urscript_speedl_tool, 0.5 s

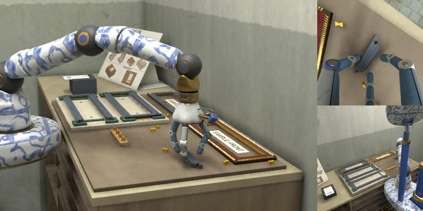R 82 506 1451, 0 100 0, -96 0 -27, 55, tips 0 -36 147, 30 18 147, -31 18 147. Base. Camera 554, 0 25 97, 100 0 0

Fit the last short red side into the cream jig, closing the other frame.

speedl(in_tool([-0.001, 0.000, 0.034, 0.01, 0.01, 0.00]), a=5)
rq_move(151)
set_thumb([0.000, 0.000, 0.000])
set_index([0.000, 0.000, 0.000])
set_middle([0.000, 0.000, 0.000])
set_base([0.000, 0.000, 0.000])
